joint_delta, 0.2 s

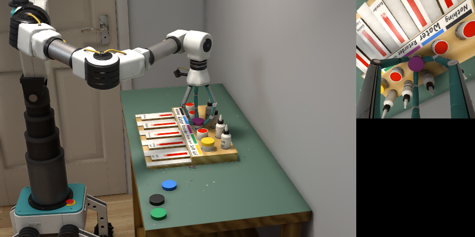R joints 81 49 -79 97 83 -94 17, 623 -286 67, -1 0 -100, 87 50 -1, 45, tips 0 -28 199, 25 16 199, -26 15 199. Torso joints 326. Base. Camera 410 -1889 842, 8 90 -43, 100 -9 -1

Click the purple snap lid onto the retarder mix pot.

R501500501500501499500515t500489500i509504500m491505500 B500500500
